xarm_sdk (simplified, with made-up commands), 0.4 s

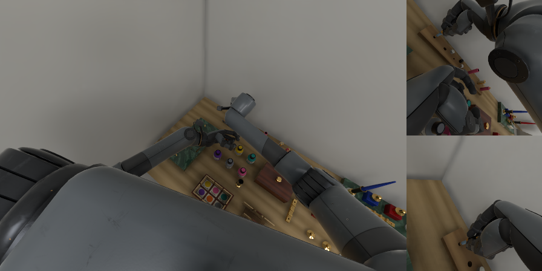R 636 50 83, 1 -1 -100, 98 20 1, 2, tips 17 37 123, 24 55 125, 6 56 124, -13 40 60. L 440 -11 143, -18 -98 0, -85 15 50, 14, tips 17 -25 108, 26 -67 109, 6 -44 75, -13 -40 67. Base. Head 20 60. Camera 113 23 729, 47 17 -87, 34 -94 0
right.set_servo_cartesian([636.4, 50.4, 83.2, 179.6, 0.6, 101.4])
right.set_gripper_position(22)
right.move_thumb(17.1, 36.8, 123.3)
right.move_index(24.2, 55.4, 124.7)
right.move_middle(5.6, 56.1, 124.4)
right.move_ring(-13.3, 40.4, 59.6)
left.set_servo_cartesian([440.3, -10.6, 143.3, 90.2, -60.2, -10.3])
left.set_gripper_position(121)
left.move_thumb(16.8, -25.5, 107.8)
left.move_index(25.8, -67.1, 108.8)
left.move_middle(5.6, -44.2, 75.4)
left.move_ring(-13.1, -39.9, 66.6)
base.move(0.0, 0.0, 0.0)
head.move(20.0, 60.0)

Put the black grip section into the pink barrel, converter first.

right.set_servo_cartesian([643.1, 54.1, 83.3, 179.6, 0.6, 101.4])
right.set_gripper_position(0)
right.move_thumb(17.9, 43.6, 121.1)
right.move_index(24.2, 51.2, 123.5)
right.move_middle(5.6, 52.4, 122.3)
right.move_ring(-13.2, 41.4, 57.4)
left.set_servo_cartesian([440.3, -10.7, 143.3, 90.2, -60.2, -10.3])
left.set_gripper_position(118)
left.move_thumb(16.9, -24.9, 107.6)
left.move_index(25.8, -67.2, 108.8)
left.move_middle(5.6, -44.1, 75.2)
left.move_ring(-13.3, -40.3, 65.8)
head.move(19.9, 59.9)
